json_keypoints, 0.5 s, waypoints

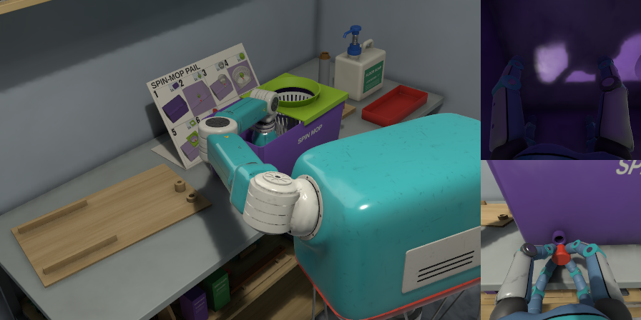R 437 34 34, 91 37 -19, 15 -70 -69, 21, tips 0 -17 122, 18 0 122, 0 17 122, -17 0 122. L 565 74 53, 0 0 -100, 93 -36 0, 126, tips 0 73 123, 73 0 123, 0 -72 123, -73 0 123. Base. Camera -664 585 961, 79 -28 -55, -36 -93 -5
{"right": {"points": [328.1, -10.6, 56.6, 434.1, 48.7, 48.1, 440.0, 19.9, 19.7], "thumb": [0.0, -17.0, 122.2], "index": [17.8, 0.0, 122.5], "middle": [0.0, 17.3, 122.3], "ring": [-16.6, 0.0, 122.2]}, "left": {"points": [565.5, 73.0, 172.8, 633.1, 46.9, 52.4, 497.1, 100.2, 53.1], "thumb": [0.0, 73.3, 123.1], "index": [72.6, 0.0, 123.0], "middle": [0.0, -72.4, 123.0], "ring": [-72.8, 0.0, 122.9]}, "base": [0.0, 0.0, 0.000]}

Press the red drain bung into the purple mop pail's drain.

{"right": {"points": [347.8, -5.1, 55.8, 453.5, 51.7, 42.8, 457.9, 33.5, 24.9], "thumb": [2.0, 11.0, 103.2], "index": [-22.2, -5.0, 88.5], "middle": [10.0, -16.7, 96.3], "ring": [12.4, -7.0, 103.2]}, "left": {"points": [556.8, 71.1, 173.9, 625.0, 45.8, 53.7, 488.2, 97.0, 54.1], "thumb": [0.0, 73.2, 123.1], "index": [72.7, 0.0, 122.8], "middle": [0.0, -72.2, 123.0], "ring": [-73.2, 0.0, 122.2]}, "base": [-2.7, -0.2, 0.004]}
